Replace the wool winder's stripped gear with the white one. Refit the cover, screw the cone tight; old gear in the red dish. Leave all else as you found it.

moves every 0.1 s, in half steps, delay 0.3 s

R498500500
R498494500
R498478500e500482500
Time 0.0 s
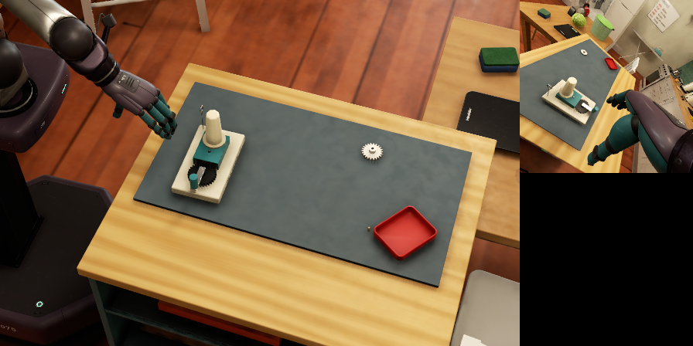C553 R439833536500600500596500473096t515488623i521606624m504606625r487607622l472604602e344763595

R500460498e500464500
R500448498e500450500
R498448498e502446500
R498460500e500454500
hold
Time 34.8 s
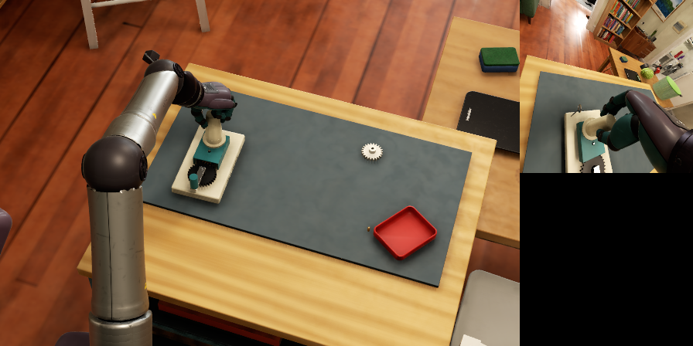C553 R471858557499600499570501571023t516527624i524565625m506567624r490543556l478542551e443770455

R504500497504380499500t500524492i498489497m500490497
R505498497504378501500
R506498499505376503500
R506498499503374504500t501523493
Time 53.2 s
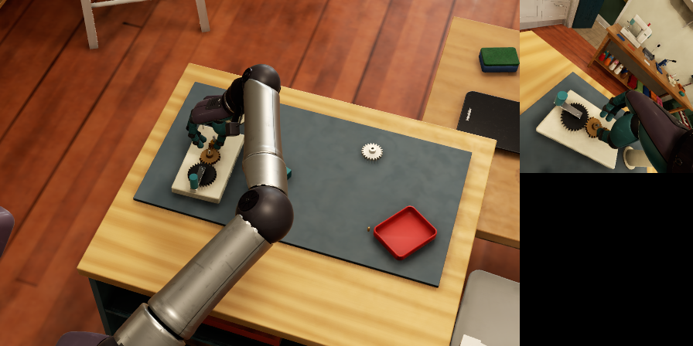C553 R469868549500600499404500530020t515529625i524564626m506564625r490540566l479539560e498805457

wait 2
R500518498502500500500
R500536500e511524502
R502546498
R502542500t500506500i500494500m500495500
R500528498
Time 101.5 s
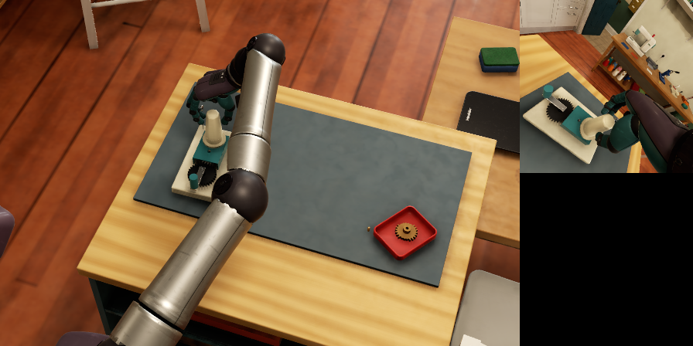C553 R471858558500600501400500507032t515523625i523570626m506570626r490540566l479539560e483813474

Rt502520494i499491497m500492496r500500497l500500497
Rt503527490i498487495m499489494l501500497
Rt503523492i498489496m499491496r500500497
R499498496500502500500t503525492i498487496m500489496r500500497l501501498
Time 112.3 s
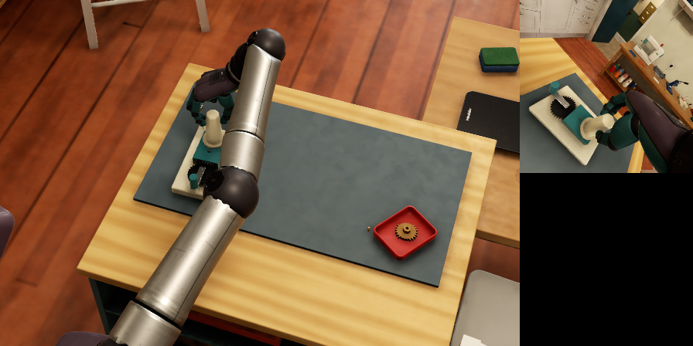C553 R471858557499600500400499500028t516525625i524568626m506569625r490540566l478539560e481815476

Rt503532488i498486496m499487495
Rt503532488i498485496m499487495r500500497l501501497
R499498496500506500500t503531488i498485495r500500497l501501497
R499498496500526500500t503530489i498486496m500489496
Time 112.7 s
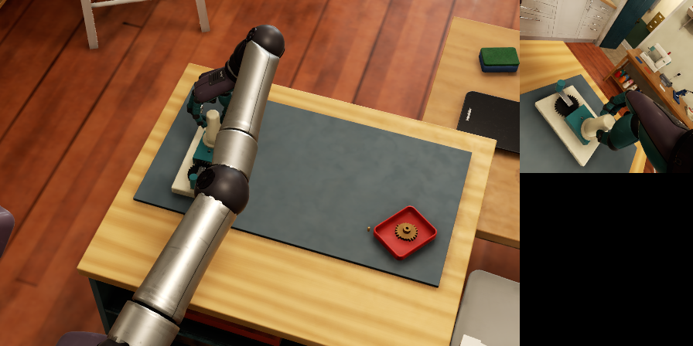C553 R471858557500600500400500495024t515527624i524566625m506566624r490540564l479539558e479816477

R499500496500550500500t503527490i498488496m500491496r500500497l500500498
R499500496500570500500t503522493i498490497m500493497l500500498
R499498496500590500500t503519494i498492498m500494498r500501497l500500498
R497498496500606500500t502518495m500494498l500501498
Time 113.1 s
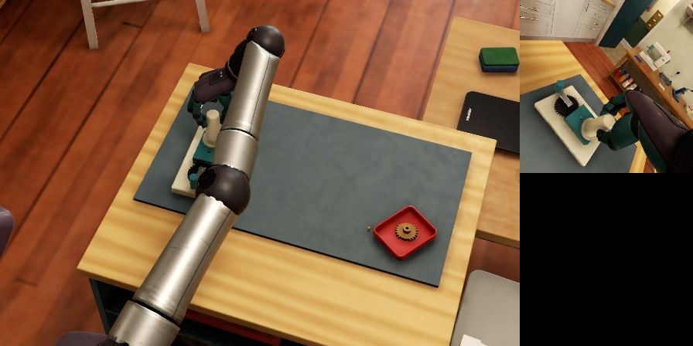C553 R471858557500600500400500502023t515527624i524565625m506565624r490540561l479540554e484812473

R497498496502618500500t502517495i499493498m500495498r500501498e524394399
R497500496502622502500r500501498l500501499
R497500496502624502500l500501499
R497500496502626500500t504519495i498492498m500494498r499501499
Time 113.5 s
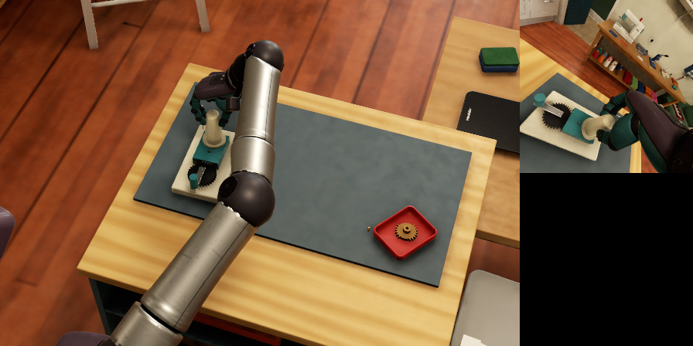C553 R471858557500600499414501550024t515527624i524566625m506565624r490541558l479541552e492796457

R497500496502626500500t505522493i498491497m500492497r499502499
R498502498502626498500t505523493i498490497m500491497
R500500498502624500500t505524492
R500500498500622498500t506526491i499488497m500489497
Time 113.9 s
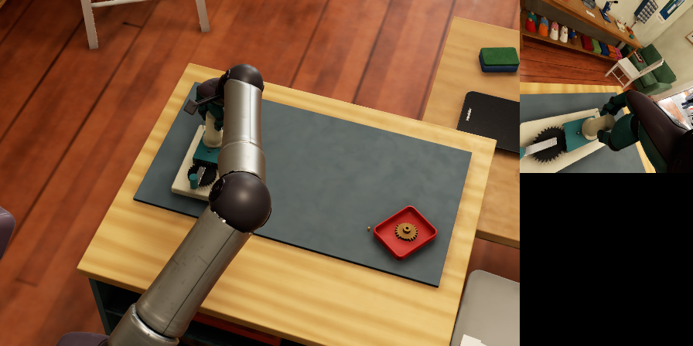C553 R471858557500600499466501594024t513527624i524566625m506566624r490542556l478542551e480778448

R500498498502622498500m500489496
R500498498500624498500t506526491i498487496
R498498498499626496500t505525491
R498498498499626496500t504524492i498488496m500490496
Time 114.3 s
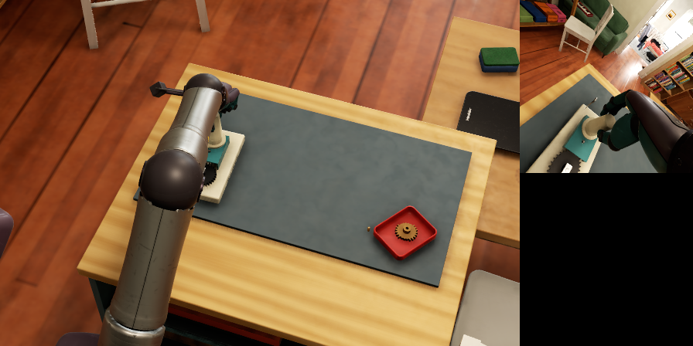C553 R471858557498600499534502594023t514528624i524566625m506566624r490543556l478542551e452769451

R498498498499626496500
R498498498499626496500t504523493i498489497m500491497
R498498498497626496500e470598590
R498498498497624496500t503519494i498491498m500493498
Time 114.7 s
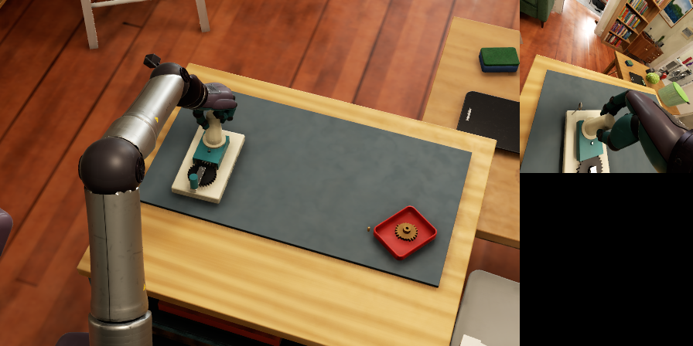C553 R471858557498600500586502550023t515527624i524566625m506566624r490543556l478542551e433775460

R498498498498600498500t501508498i500496499m500497499
R498498498498566498500t500499500i501501500m500501500
R497498496498534500500t501497500i500503500m500503500
R497498496498512500500t501496500i500505500m500504500
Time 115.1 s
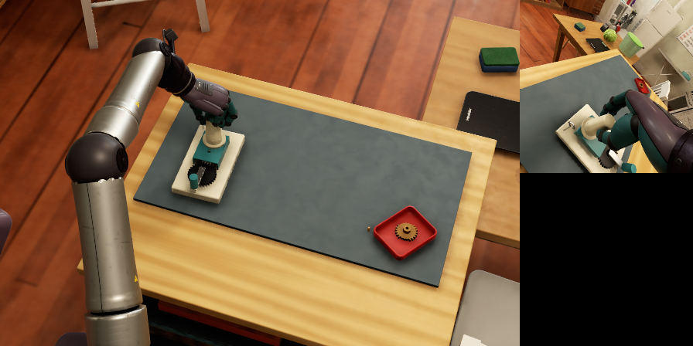C553 R471858557499600501599501483024t515527624i524566625m506566624r490543556l478542551e430790474

R498498498498470500500
R500498498500424500500t500497500i500502500r500499501l500499501
R499496496500386500500t500499500i500501500r500499502
R499496494500368500500r500498506l501498505
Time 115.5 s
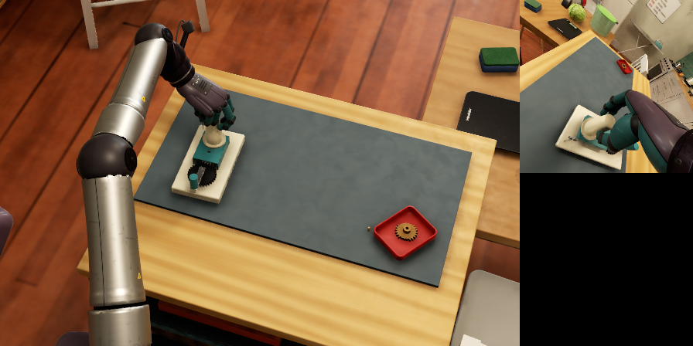C553 R471858557500600500593500463031t515523624i524570625m506569624r490543556l478542551e431794477

R497496495500360500500m500501501r500499504l501499504
R497498496502360500500r500497504l501499506
R497498496502362500500r500499505
R497498496504366501500l500499504
